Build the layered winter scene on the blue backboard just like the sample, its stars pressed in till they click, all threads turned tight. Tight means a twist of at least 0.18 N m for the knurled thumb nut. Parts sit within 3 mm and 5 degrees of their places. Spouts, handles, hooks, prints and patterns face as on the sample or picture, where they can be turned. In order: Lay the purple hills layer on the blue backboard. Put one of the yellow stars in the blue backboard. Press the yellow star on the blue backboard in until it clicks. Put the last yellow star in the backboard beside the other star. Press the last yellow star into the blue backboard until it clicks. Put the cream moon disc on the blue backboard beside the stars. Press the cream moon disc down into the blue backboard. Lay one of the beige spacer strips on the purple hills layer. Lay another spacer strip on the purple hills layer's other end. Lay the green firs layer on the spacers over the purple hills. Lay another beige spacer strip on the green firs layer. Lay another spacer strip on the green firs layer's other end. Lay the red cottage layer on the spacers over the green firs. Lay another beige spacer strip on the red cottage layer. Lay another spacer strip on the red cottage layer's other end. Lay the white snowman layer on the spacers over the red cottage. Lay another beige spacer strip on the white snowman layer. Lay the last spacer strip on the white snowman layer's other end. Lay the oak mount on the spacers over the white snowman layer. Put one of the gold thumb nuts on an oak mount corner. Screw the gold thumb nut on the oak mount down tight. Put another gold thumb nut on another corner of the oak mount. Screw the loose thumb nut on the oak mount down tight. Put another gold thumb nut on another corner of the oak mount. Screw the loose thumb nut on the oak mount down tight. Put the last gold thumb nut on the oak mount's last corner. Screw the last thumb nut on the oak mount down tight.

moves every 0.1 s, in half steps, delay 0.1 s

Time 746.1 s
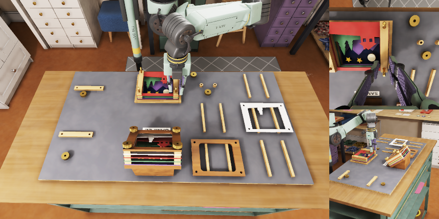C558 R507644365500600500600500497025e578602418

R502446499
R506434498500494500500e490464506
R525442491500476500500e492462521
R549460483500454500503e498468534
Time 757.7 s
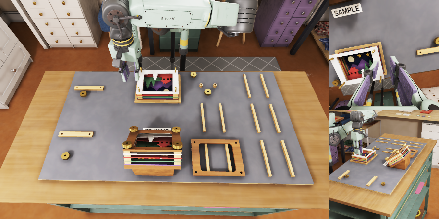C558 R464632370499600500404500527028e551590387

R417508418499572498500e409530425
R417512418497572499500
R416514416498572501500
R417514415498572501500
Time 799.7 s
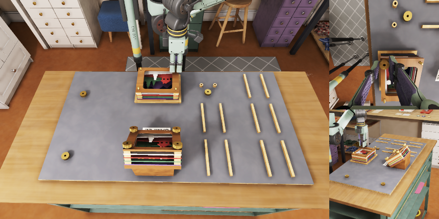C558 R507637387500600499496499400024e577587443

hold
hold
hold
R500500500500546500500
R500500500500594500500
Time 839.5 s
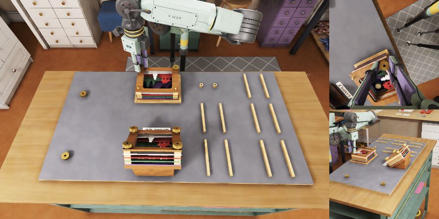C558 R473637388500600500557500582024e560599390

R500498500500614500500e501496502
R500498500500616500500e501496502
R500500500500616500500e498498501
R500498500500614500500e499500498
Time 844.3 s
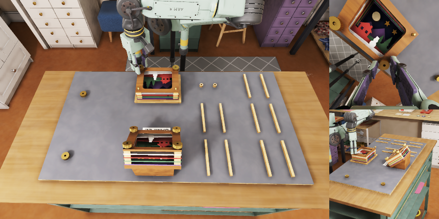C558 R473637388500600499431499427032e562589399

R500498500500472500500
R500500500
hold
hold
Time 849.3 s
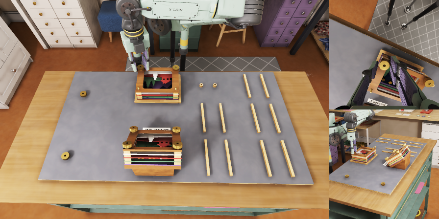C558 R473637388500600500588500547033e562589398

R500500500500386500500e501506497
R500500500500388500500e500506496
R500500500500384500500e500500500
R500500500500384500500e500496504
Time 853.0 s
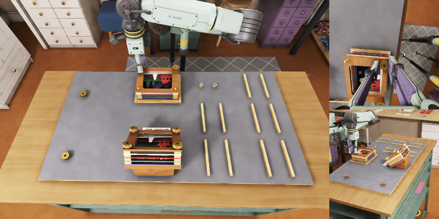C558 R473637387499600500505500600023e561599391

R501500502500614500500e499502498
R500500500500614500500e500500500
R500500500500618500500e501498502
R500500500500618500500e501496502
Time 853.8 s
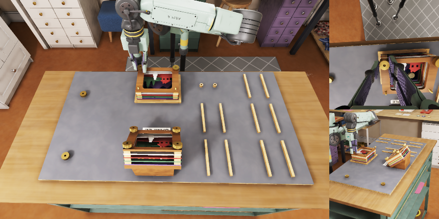C558 R473637388500600500598500481023e560599390

R502500499500614500500e498514489
R502500499500614500500e490542469
R500500500500606500510
R500500500500568500509
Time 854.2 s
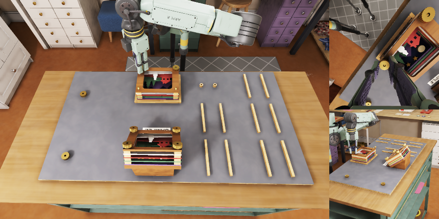C558 R473638388500600500550500413023e559602388

hold
R500498500500504500500
hold
R500500500
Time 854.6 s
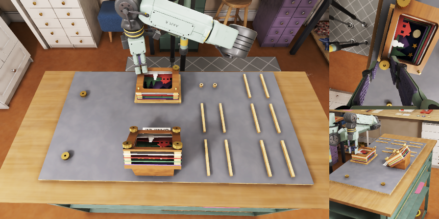C558 R473637388500600500522500402033e557608383

hold
hold
R500500500500452500500e513466525
R500500500500406500500
R500500500500386500500e521422558
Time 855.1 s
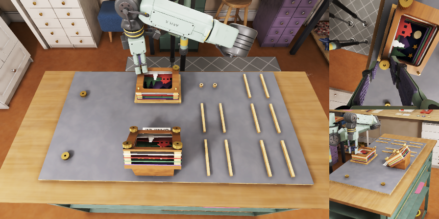C558 R473638388500600500534500406033e558606385

R500500500500386500500
R500500500500384500500e510438553
R500500500498386501500e505468530
R500498500498384501500e503488512
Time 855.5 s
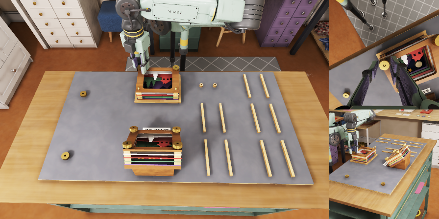C558 R473638388501600500593499463033e561590397

R500498500501384502500e502504499
R500500500501384502500e501508497
R499502498500386500500e501504497
R500500500500386500500e500500500
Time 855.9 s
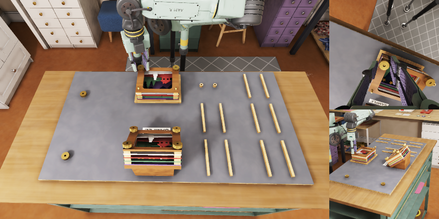C558 R473637388500600500589500545033e562589398

R500500500500384500500e500500500
R500500500500384500500e500502500
R500500500500384500500e500500500
R500500500500386500500e501498502
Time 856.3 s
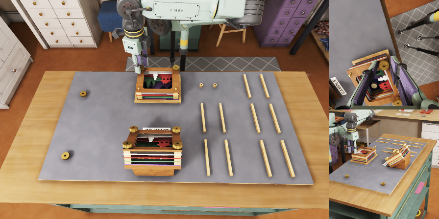C558 R473638388500600500525500597033e562589398

R500500500500384500500e500496504
R500500500500386500500e501504497
R500500500500386500500e501504497
R500500500500382500500e500500500
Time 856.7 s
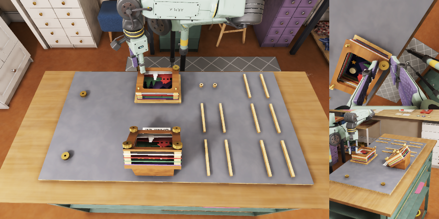C558 R473637388500600500446500584033e562589398

R500500500500384500500e502498503
R500500500500384500500e501498502
R500500500500386500500e500500500
R500500500500386500500e500500500
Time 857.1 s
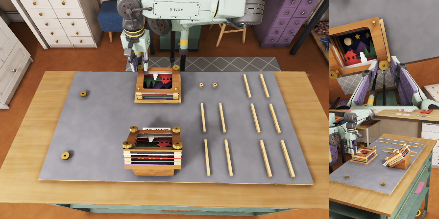C558 R473637388500600500401500514033e562589399

R500500500500384500500e500498500
R500500500500384500500e500504496
R500500500500392500482e500490507
R500500500500430500500
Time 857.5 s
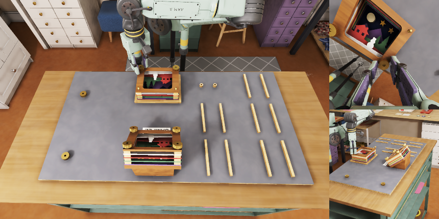C558 R473637388500600500423500436033e562589398

R501498502500474500500
R501500502
hold
hold
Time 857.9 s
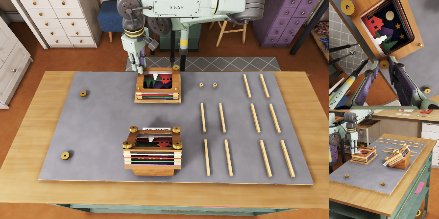C558 R473637388500600499447499415024e562587401

hold
hold
R500500500500546500500e498536471
R500500500500592500500
R499500498500612500500
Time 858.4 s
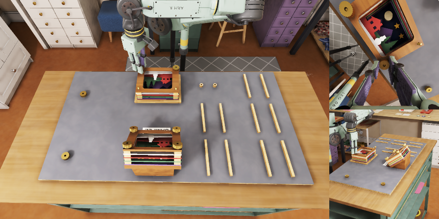C558 R473637388500600499437500422024e562589398

R499500498500614500500e493546464
R499500498500616500500e496518486
R500500500500614500500e500500500
R500500500500612500500e500500500
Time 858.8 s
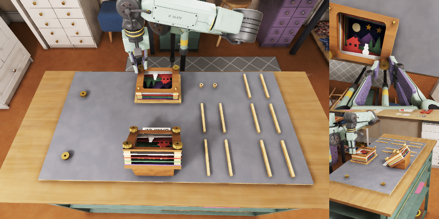C558 R473637388500600500400500493023e561599391

R498500501500614500500e501496502
R498500501500616500500e498504497
R498500501500612500500e499502498
R500500500500612500500e499502498
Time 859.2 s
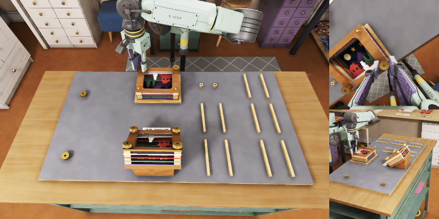C558 R473637388500600500428500569023e561599391

R500500500500614500500e500500500
R500500500500616500500e499496503
R500500500500612500500e500500500
R500500500500612500500e500498500
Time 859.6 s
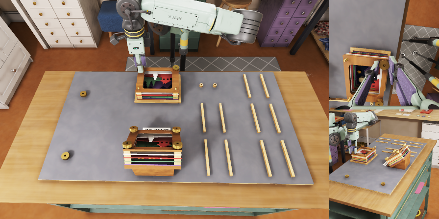C558 R473638388500600500503500600023e561599391

R500500500500614500500e500492504
R500500500500612500500e497498499
R500500500500614500500e499502498
R500500500500614500500e498502497
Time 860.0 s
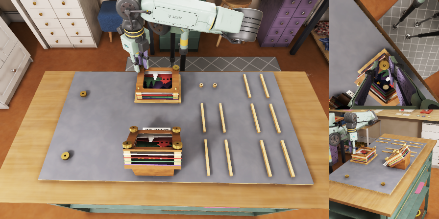C558 R473638388500600500575500566023e561599391

R500500500500614500500e499500498
R500500500500614500500e499496503
R500500500500612500500e498498501
R500500500500602500500e498506494
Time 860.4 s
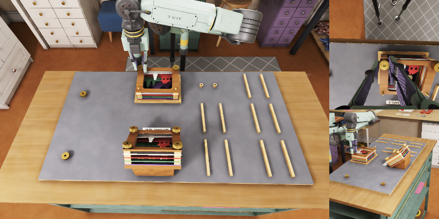C558 R473638388500600500600500490023e560599391

R499500498498590501500e499502498
R499500498498572501500e498506497
R499500498500558500500e498504497
R499500498500536500500
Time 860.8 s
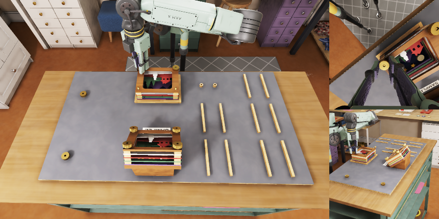C558 R473638388500600500573500432023e560599390

hold
hold
R498500501500502500510
R498500501500502500509
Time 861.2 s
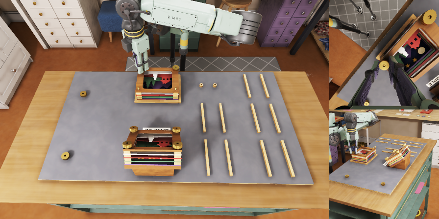C558 R473638388500600500562500422023e560600390

hold
hold
hold
hold
R500488500
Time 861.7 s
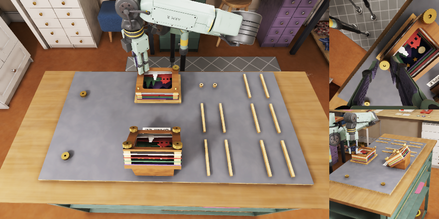C558 R473638388500600500561500421033e560600389

R500476500
R496470498
R486474493500494500500
R461482487500478500500e470454493
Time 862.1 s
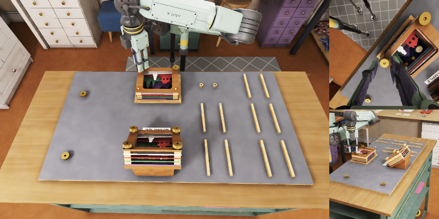C558 R473634388500600500562500421033e559598389

R437492479500460500500e453436490
R425500472500438500500e440450472
R421506470498422501500e428476454
R420508471498416501500e424504440
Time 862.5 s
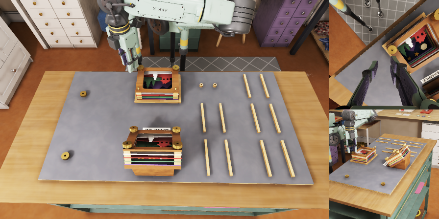C558 R461631384501600500581500441033e549588386

R418510472498414501500e421514439
R417510470498412501500e421514446
R417510470499414503500e424506459
R418512472499414503500e424510463
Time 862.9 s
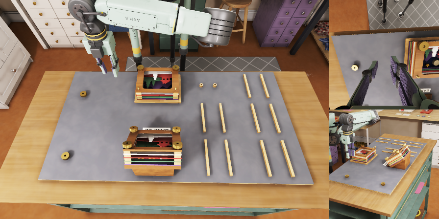C558 R444633378501600500600499500033e532588374

R418514472498412501500e422508467
R420518471498414501500e424516470
R422524471498416501500e428506480
R434536475499434503500e443510484
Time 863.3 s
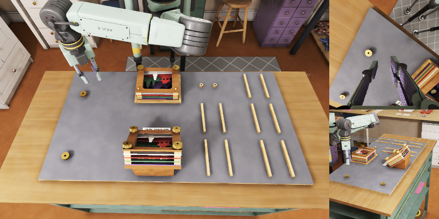C558 R426636372501600500580499560033e515590367

R447542480498452501500e451530479
R469538489501476502500e471538481
R488528496501492502500e494524490
R500514500
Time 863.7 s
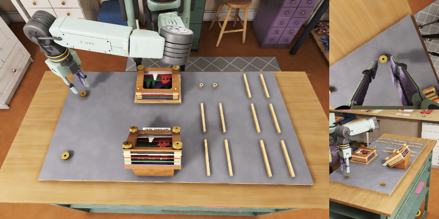C558 R415644368501600501554499584033e504595364

hold
R500502500
hold
hold
hold
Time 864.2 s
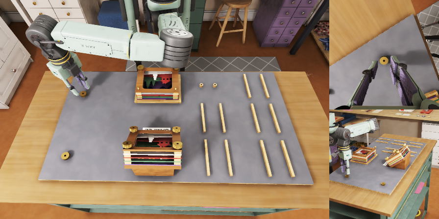C558 R415646368500600501553500585033e505596363

R500508500
R500516500
R500526500
R500530500
R500528500
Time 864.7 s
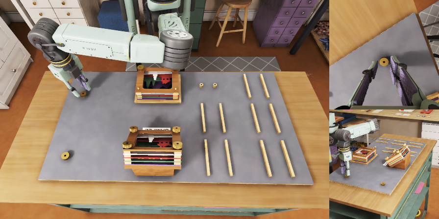C558 R415649368500600501553499584033e505597363

R500518500
R500508500
hold
hold
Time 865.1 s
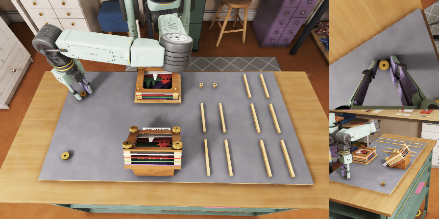C558 R415653368500600501553499584033e505599362

R500500500498500501485
hold
hold
hold
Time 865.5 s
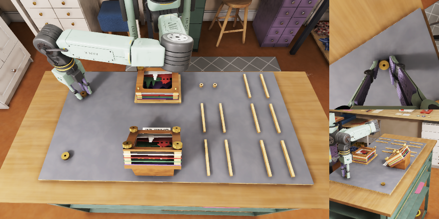C558 R415653368499600500553500585024e505599362

hold
hold
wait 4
R504486500500496500500
R511474498500486500500
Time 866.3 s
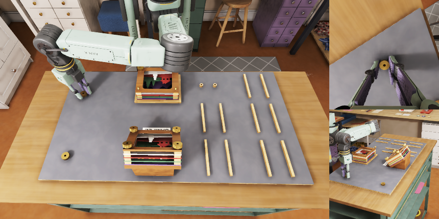C558 R415653368499600500553500584024e505599362

R527464497500462500500
R543462496502436499500
R548466498502420499500e545484514
R548472498502414499500e541494512
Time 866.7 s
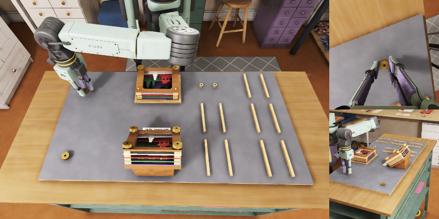C558 R420646367499600500529500596024e511594365

R548480498502410499500e545486519
R550480497499410498500e546494516
R550482497499410498500e546494516
R553484497502408499500e548486524
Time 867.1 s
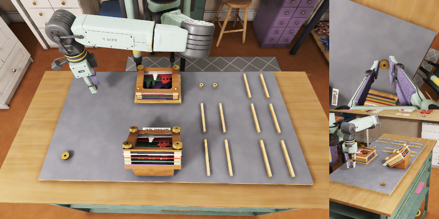C558 R431641367499600500465500594024e520592368

R553484497502408499500e546496520
R553484497500410500500e547494525
R550486497500410500500e546488528
R552486495502410499500e543494527
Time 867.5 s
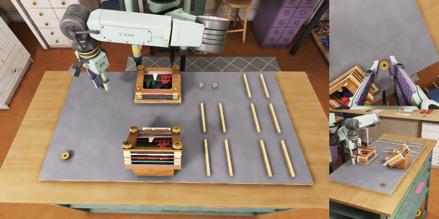C558 R442638366499600500414500552024e531591373

R552484495502410499500e543490530
R552486495501410497500e542500525
R553486497499408498500e541494531
R553488497500410500500e542488540
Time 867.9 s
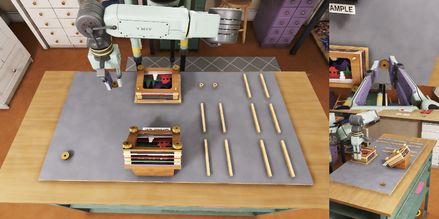C558 R453634365500600500401500488024e541589379

R554486496500410500500e541496535
R554488496500414500500e538494537
R554492496502430499500e540488543
R553496497501450497500e537488543
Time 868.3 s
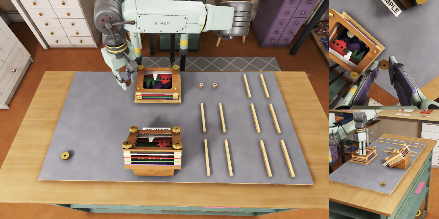C558 R464632364500600500429499430024e550588387

R535506499499474498500
R516514499
R504512500500498500500
hold
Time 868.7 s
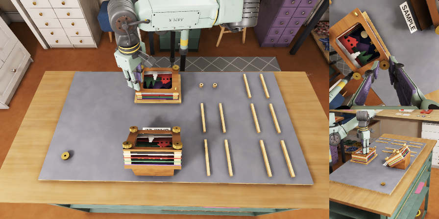C558 R472633363500600499447500415024e556587393

hold
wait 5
R500504500
R500506500
R500508500
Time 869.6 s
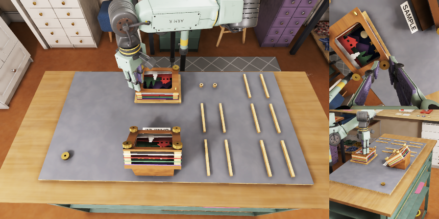C558 R472634363500600500447500415024e556588393

R500508500
R500510500
R500510500
R500510500
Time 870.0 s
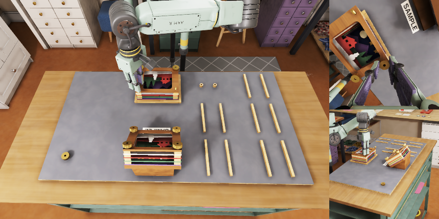C558 R472635363500600500447500415024e557588393

R500506500
hold
R500502500
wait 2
R500502500500546500500
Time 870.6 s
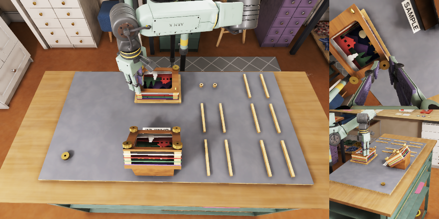C558 R472637363500600500447500415024e557589392

R500502500500592500500
R500502500502612499500e497562462
R500502500502610499500e498536478
R500502500500614500500e501520490
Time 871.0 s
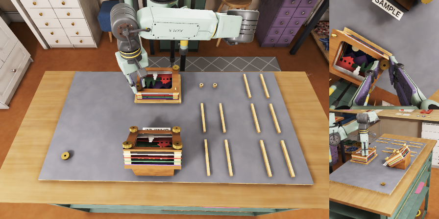C558 R472637363500600500408500461024e557596388

R500504500500612500500e501506497
R500504500502614499500e499494503
R500504500503612501500e500500500
R500502500502612499500e501504497
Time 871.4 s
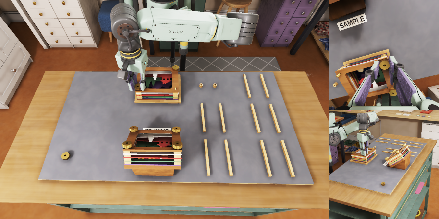C558 R472637363500600500409500541024e556598387

R498502501500612500500e499502498
R498502501500612500500e500500500
R498502501500610500500e501498502
R501502502502610499500e501498502
